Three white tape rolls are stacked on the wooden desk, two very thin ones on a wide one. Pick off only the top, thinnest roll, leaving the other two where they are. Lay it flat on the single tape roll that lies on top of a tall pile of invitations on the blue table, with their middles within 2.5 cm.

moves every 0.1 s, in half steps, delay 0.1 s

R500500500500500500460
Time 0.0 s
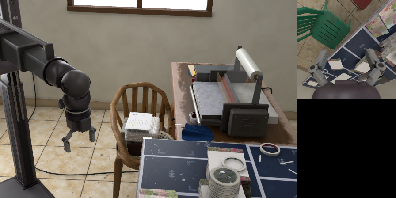C527 R453649464499600501576500565070e437600483

R506500513500502500460
R517500532500504498460
R529500559498504498460
R540500581498506500470
R546500592500510500500
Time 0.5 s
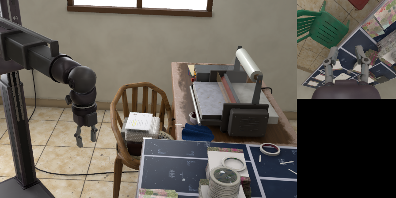C527 R459649476500600499578500562021e442600494

R548500594502510500500
R548500594502508500500
R548500594500508500500
R548500596500510500500
R548500594502510498500
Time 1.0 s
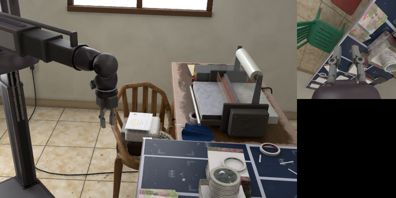C527 R472649502499600499584501555020e452600517

R546500592502508498500
R546500594502508500500
R548500596500510500500
R548500594500510500500
R548500594502508500500
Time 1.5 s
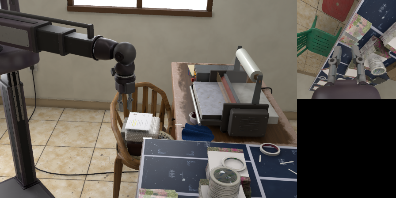C527 R485649529500600499588501547020e463600540

R548500592502508500500
R548500594502508500500
R546500594502510500500
R546500594502510498500
R548500594500508498500
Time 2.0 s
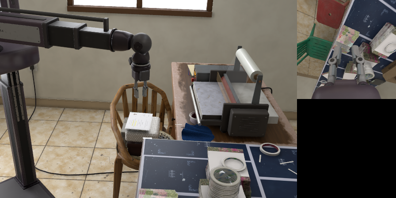C527 R498649555500600500592500539020e474600562

R548500594500508500500
R548500594502510500500
R548500594502510500500
R548500592502508500500
R546500592502508500500
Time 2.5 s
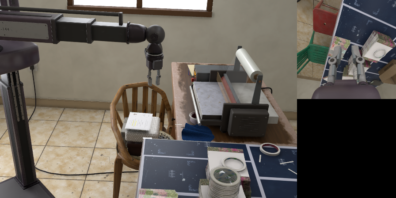C527 R511649581500600500595500532020e487600584

R548500594500508500500
R548500596500508500500
R548500596502510500500
R546500594502510500500
R546500592500508500500
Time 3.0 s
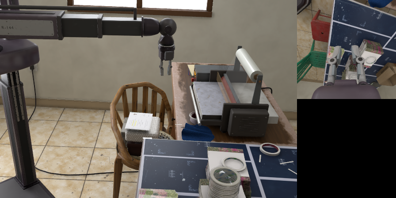C527 R524649607500600500597500523020e500600607

R548500592500508500500
R548500594502510498500
R548500594502510498500
R546500594502508500500
R548500594500508500500
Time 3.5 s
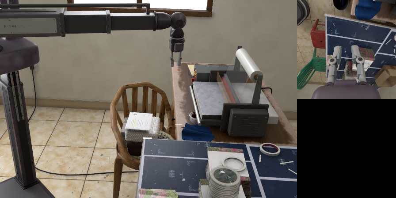C527 R537649633500600500599500515020e512600630

R548500594500510500500
R546500594502510500500
R546500592502508500500
R548500594500508500500
R548500594500508500500
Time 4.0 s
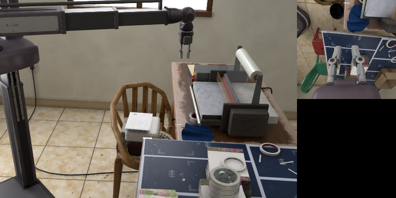C527 R550649659500600499600500506020e526600653

R545500591502508500500
R540500583502508500500
R534500568500506500500
R525500551500506500500
R514500530
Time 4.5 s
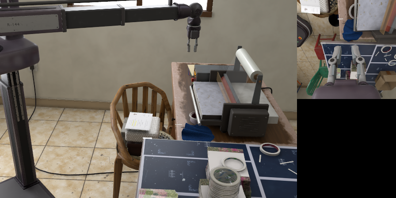C527 R560649680500600499600500499020e537600672

R506500511
hold
hold
hold
R500504500
R500510500e500512498
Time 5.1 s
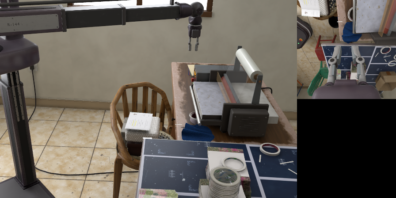C527 R561650681500600500600500499020e538601674

R500520500e500520498
R500526498e500526498
R500534498e500534498
R500540500e500540500
R500546500e500542500
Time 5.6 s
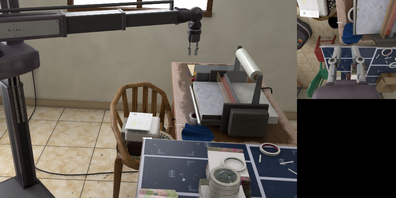C527 R561657681500600500600500499020e537609673

R500552500e500544500
R500556500e500544500
R500556500e500544500
R500556500e500544500
R500558500e500544500
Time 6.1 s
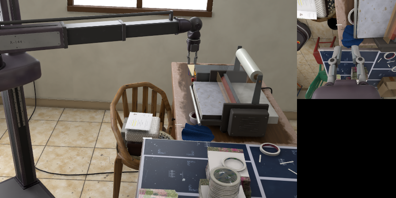C527 R561670681500600500600500499020e537621674

R500556500e500544500
R500556500e500544500
R500556500e500542498
R500556498e500544498
R500556498e500544498
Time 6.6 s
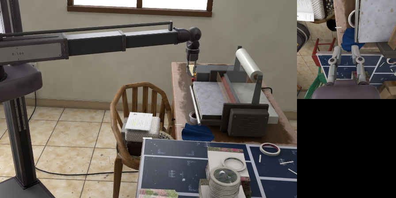C527 R561683681500600500600500499020e537634673

R500556500e500542500
R500556500e500542500
R500558500e500544500
R502558500e500544500
R500554500e500542500
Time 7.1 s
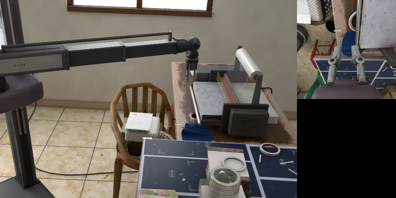C527 R561695681500600500600500499020e538646673

R500554500e500542500
R500558500e500544500
R500558500e500544500
R500556500e500544500
R500554500e500542500
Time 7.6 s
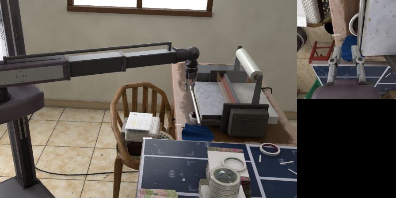C527 R561707681500600500600500499020e537659674

R500556500e500544500
R500556500e500544500
R500558500e500544498
R500556500e500544498
R500556498e500544498
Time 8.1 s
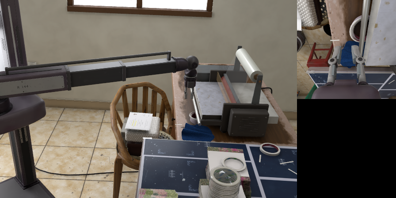C527 R561720681500600500600500499020e537671674

R500556498e500542498
R500554500e500544500
R500550500e500542500
R500542500e500544500
R500532500e500532500
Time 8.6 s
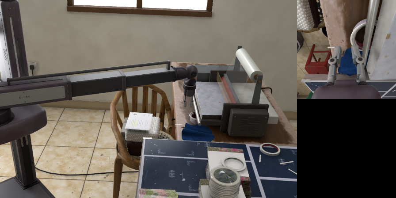C527 R561732681500600500600500499020e537683673

R500520500e500520500
R500510500e500510500
hold
hold
R513498492
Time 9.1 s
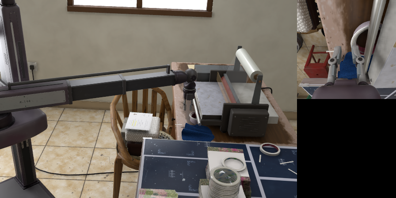C527 R561735681500600500600500499020e537686674

R522498487
R517500490
hold
hold
hold
hold
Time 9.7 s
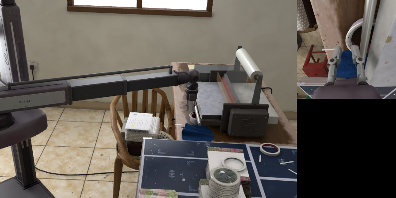C527 R564735679500600500600500499020e540686672

R500510500e498510500
R500526500e500526500
R500538500e500536500
R500538500e500538500
R500526500e500526500
hold
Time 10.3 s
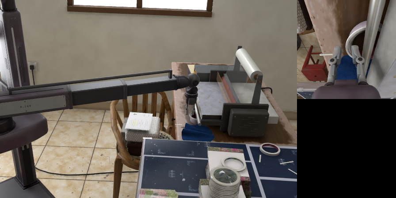C527 R564743679500600500600500499020e540695672

hold
R500498500500500500480
hold
hold
hold
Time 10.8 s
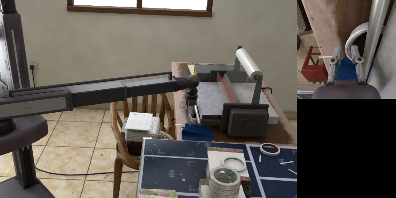C527 R564743680500600500600500499009e540695672

hold
hold
hold
hold
hold
R500496500
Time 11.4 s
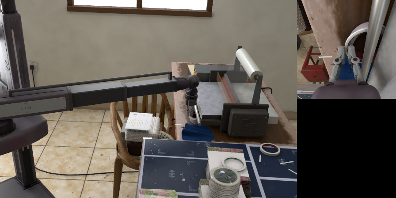C527 R564743680500600500600500499005e540695672

R500494500
hold
hold
hold
R484500500
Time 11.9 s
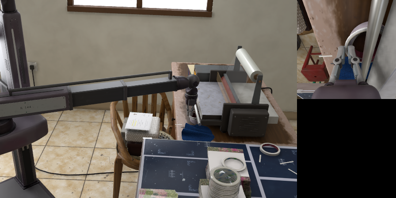C527 R564743680500600500600500499005e540694672

R464500501
R445498500502500498500
R439500499
R447500499
R464500501
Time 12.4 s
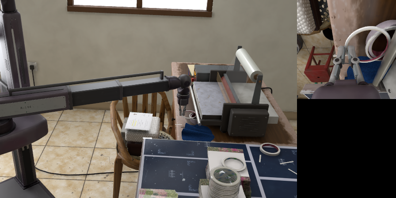C527 R551743680501600501600499499005e527694671

R482500501
hold
hold
hold
R500496498
R500488498e500488500
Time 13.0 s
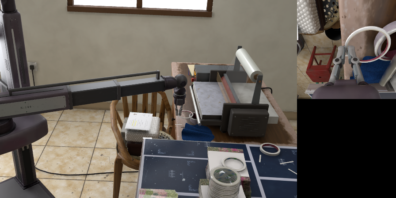C527 R548743680501600501600499499005e525694671

R500476500e502476502
R500462500e502464502
R500452500e502458502
R500444500e500456500
R500442500e500456500
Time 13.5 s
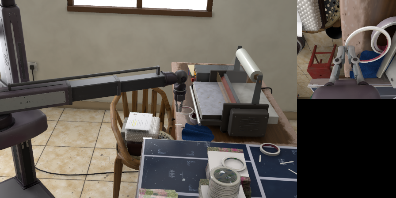C527 R548734680501600501600499499005e525684671

R500444500e500456500
R500442500e502458500
R500444500e502458502
R500442500e502456500
R500442500e502456500
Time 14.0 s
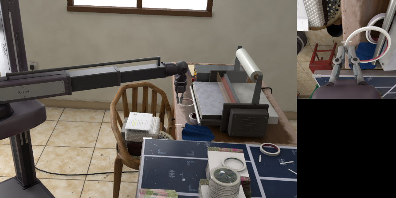C527 R548721680501600501600499499005e525671671

R500442500e502456500
R500444500e502458500
R500444500e502456500
R500444500e502456500
R500448500e502458500
